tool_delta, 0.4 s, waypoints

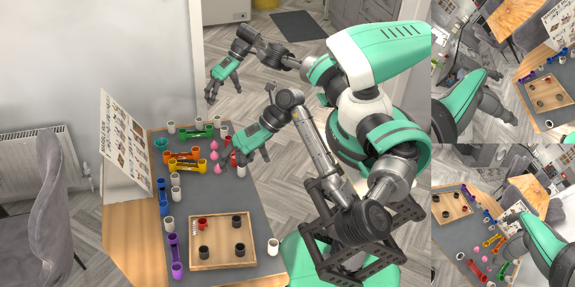R 1 826 1236, 0 100 0, -86 0 -51, 96, tips 15 -12 123, 24 105 124, 6 106 125, -10 40 66, -22 39 60. L 50 771 834, 0 100 0, 98 0 19, 96, tips 15 12 123, 24 -105 124, 6 -106 125, -10 -40 66, -22 -39 59. Base. Camera 1942, -2 64 76, 100 4 0

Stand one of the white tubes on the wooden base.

R499497499499501500500t500500500i500500500m499500500r500500500l500500500 L501502499500500500500t500500500i499500500m500500500r500500501l500500501 B525516498
